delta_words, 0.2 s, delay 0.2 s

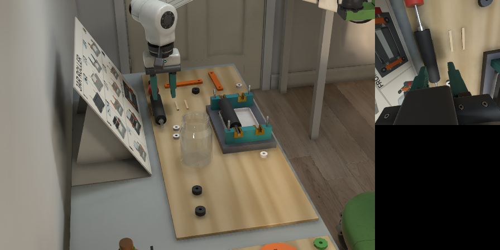R -85 718 1300, 1 100 -1, 99 -1 17, 40. Base. Camera 796, -1 54 84, 100 3 0

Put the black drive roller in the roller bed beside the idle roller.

R left 18 down 3 away 8 tipaway 0 B500500500
